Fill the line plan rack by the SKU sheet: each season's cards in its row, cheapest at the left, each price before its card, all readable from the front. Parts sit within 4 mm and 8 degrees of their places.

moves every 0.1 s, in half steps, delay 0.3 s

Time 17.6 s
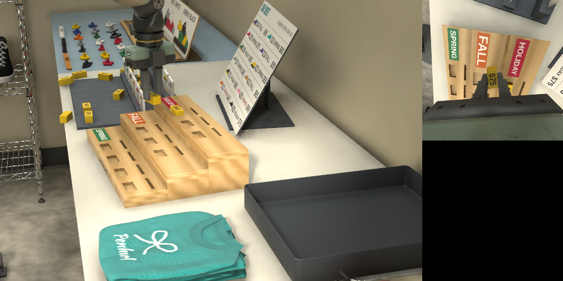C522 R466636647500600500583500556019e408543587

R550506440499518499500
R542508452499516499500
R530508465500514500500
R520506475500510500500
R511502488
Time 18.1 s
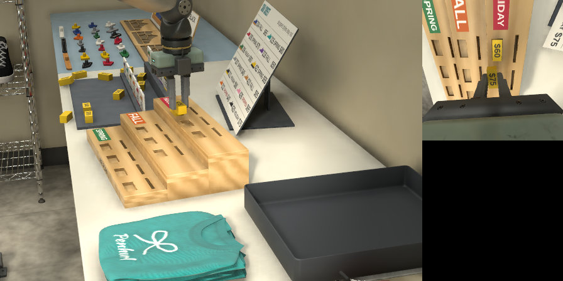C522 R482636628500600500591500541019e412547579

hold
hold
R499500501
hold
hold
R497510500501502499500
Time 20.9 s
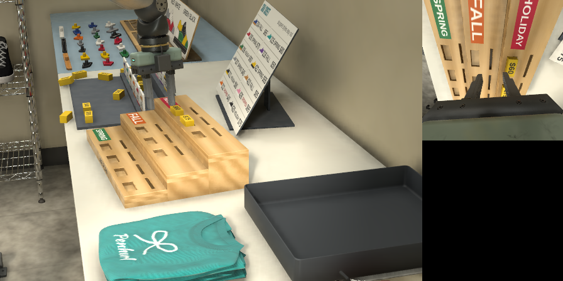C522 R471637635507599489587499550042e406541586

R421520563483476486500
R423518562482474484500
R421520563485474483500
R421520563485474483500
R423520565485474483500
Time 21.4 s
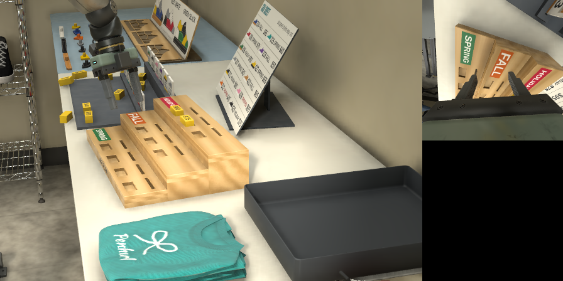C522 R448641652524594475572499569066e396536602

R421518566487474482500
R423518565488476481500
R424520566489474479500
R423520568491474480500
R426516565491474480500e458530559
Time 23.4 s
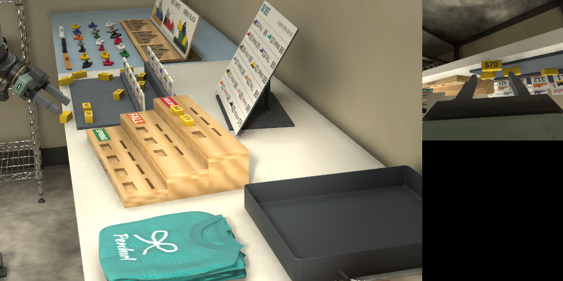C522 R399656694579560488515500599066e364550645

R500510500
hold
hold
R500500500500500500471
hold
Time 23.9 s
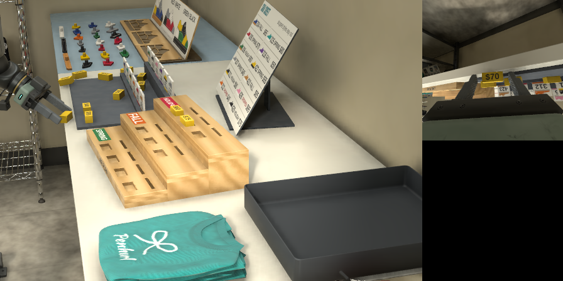C522 R399662694579560488515500599066e365555647

hold
hold
R499496499
R500480500
R500464500501502501500
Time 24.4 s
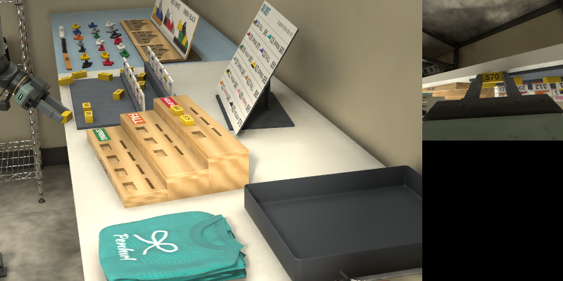C522 R399662694579560488515500599043e365555648

R501464499503508508500
R503472497503514517500
R506478500505518524500
R507482498507522528500
R513482498509522531500
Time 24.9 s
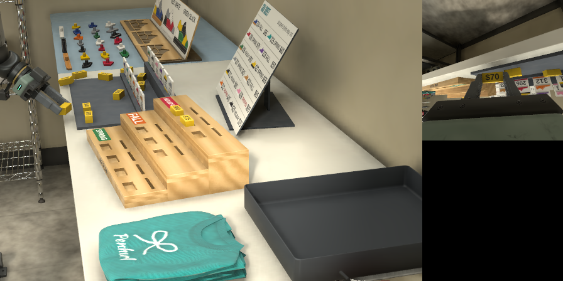C522 R399655694576564486519499598043e365550644

R518482498511522529500
R524484501512522528500
R527486503512522528500
R528488502512524528500
R531492502515524528500e551506466
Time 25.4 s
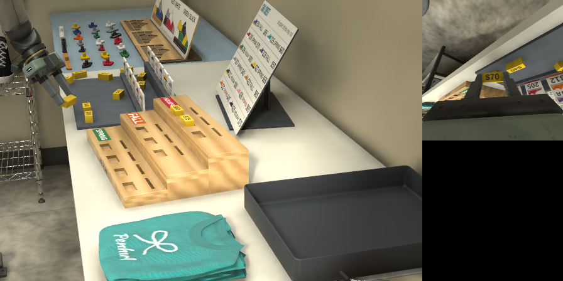C522 R403650694552583479538499592043e374546636

R533498503518522525500e551510466
R535502503518522525500
R534504505518522525500
R534504505519522523500
R533506506521522522500
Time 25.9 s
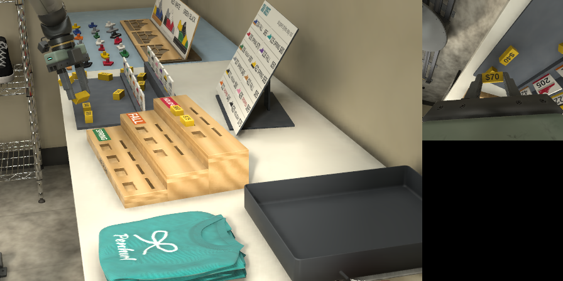C522 R411648695524596483558500582043e387546627

R531508507522522521500
R531508507523522519500
R527508506523522519500
R524510506523522519500
R523510508526522519500
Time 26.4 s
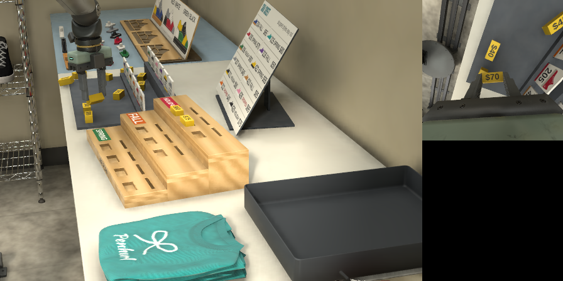C522 R421649696501600500574500567043e399551618

R521510506526524516500
R520508508527524515500
R516506509527522515500
R514506508529522513500
R513504507529522510500
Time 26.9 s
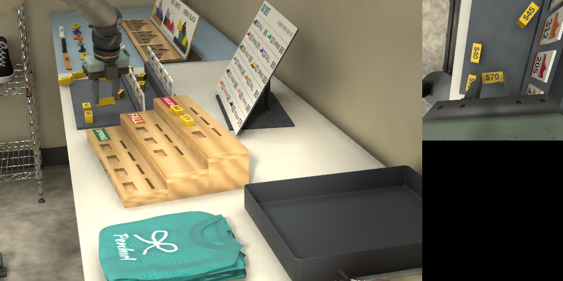C522 R427652698486596525587500549043e409556608

R511502505527522509500
R510500507524518509500
R507500504519514506500
hold
R500500500503502500500
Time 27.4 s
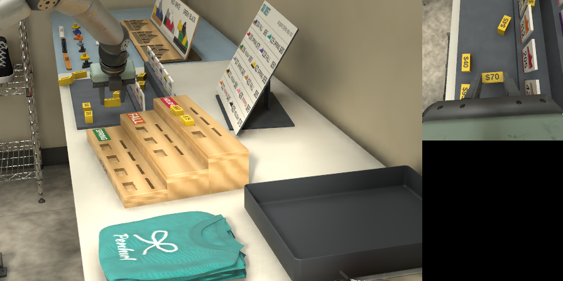C522 R431653701484584552596500529043e416560595

hold
hold
R501510499
R500522497497498500500
R500524497
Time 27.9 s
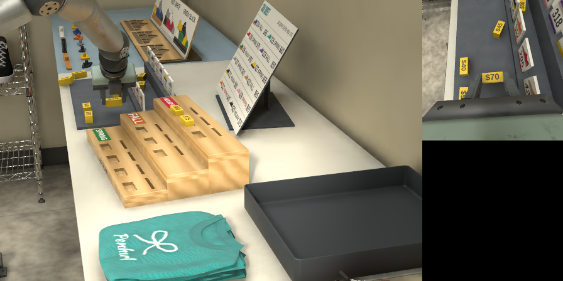C522 R432653701485580558597500525043e419562591

R500520500
R500514500
R500508500
R500504500
hold
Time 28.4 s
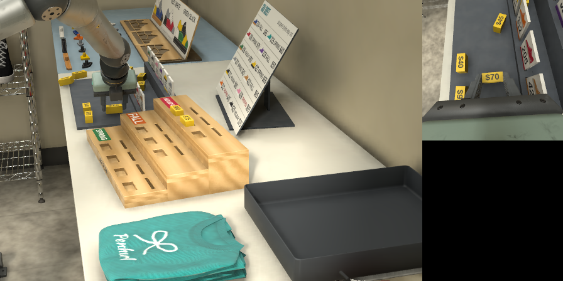C522 R432658701485581557597500525043e420564592

hold
R500500500500500500523
hold
hold
hold
R501494501
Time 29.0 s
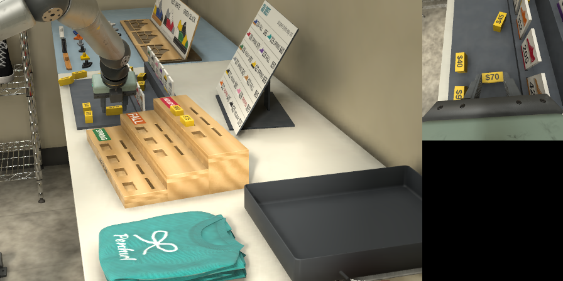C522 R432659701485580557597500525057e420565592

R500484506497500500500
R497482506489500498500
R496488504477500495500
R499490504470500491500
R500490503467500491500
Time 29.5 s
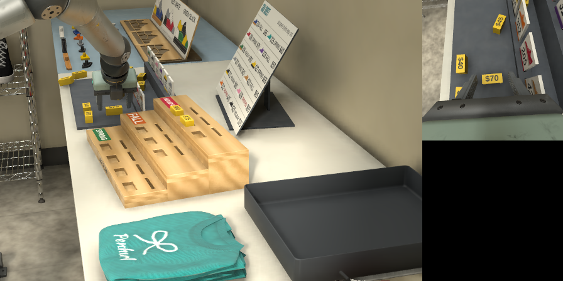C522 R432657701485582556597500525066e419564593

R500490500466500493500
R500492500464500491500
R500494500466500490500
R500494500466500490500
R501494499469502493500
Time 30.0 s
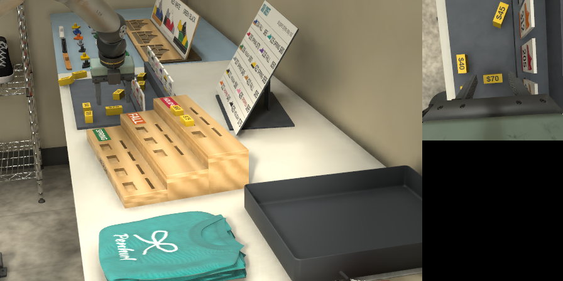C522 R431654702491594533597501525066e409556608

R499496499474502492500
R500498497483500495500
hold
hold
hold
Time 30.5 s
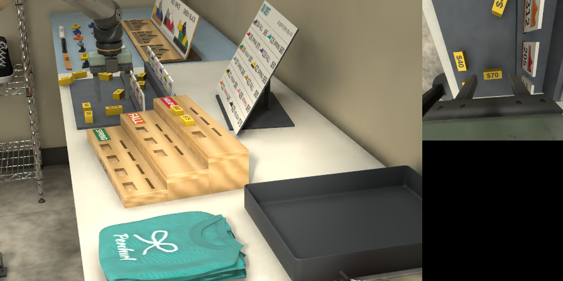C522 R431652702499600503597500524066e400557623

hold
R503500497
R504498493501500499500
R503498494
R500500497
hold
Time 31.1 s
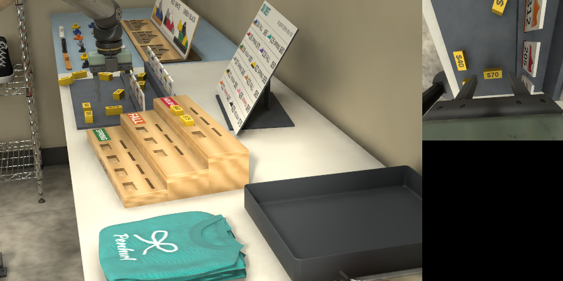C522 R432652701500600500597500525066e399558625

hold
R500514500
R500528500499498501500
R499532499
R500526500
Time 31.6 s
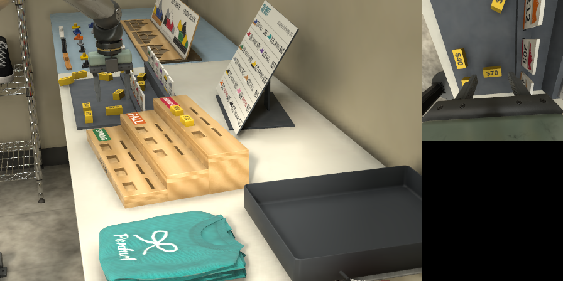C522 R432652700500600501597499525066e399557624

R500518500
R500512500
hold
hold
R500500500500500500471
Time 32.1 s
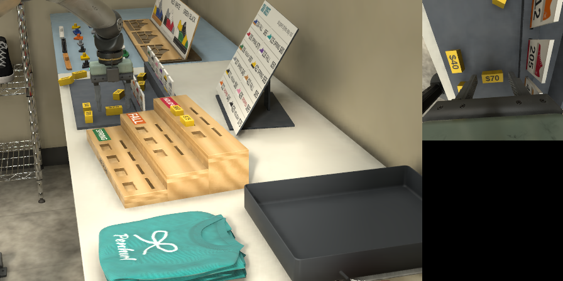C522 R432659700500600500597500525066e401560625

hold
hold
hold
R500496500
R501480499500502500500
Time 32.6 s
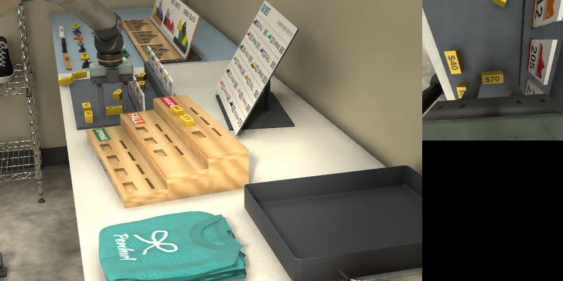C522 R432660700500600500597500525043e401561625

R501464493500506500500
R503458473500516500500
R508458453500526500500e500454459
R513462427500532500500
R517466409499536501500
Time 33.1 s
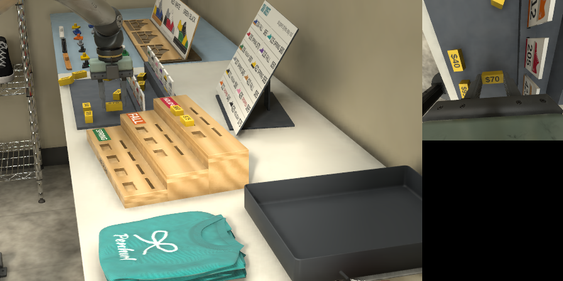C522 R432656700500600500597500523043e400558624

R517466400499536501500
R518470396500536500500
R518480393500536500500
R518490393499534501500
R521500393499534501500
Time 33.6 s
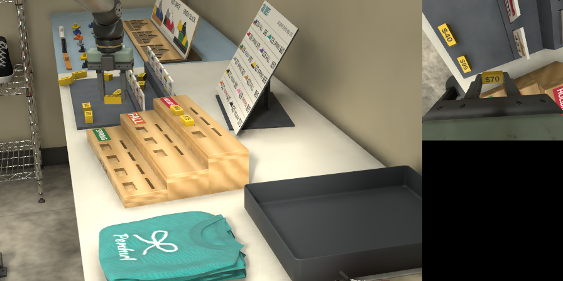C522 R436645679500600500600500493043e398542609

R521504393500536500500
R519508392500536500500
R518510393499534501500
R519514395499534501500
R519516395500536500500
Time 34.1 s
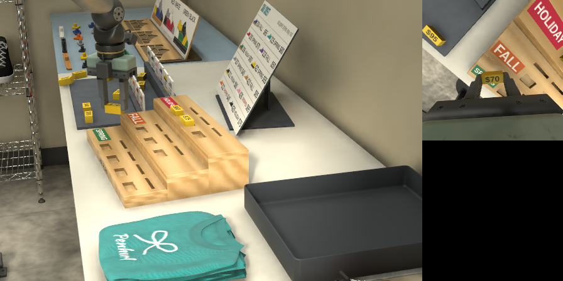C522 R441643649500600501591500459043e394531593

R519518392499536499500
R518518393499536499500
R518516399500534500500
R518516402500534500500
R517514415499536501500
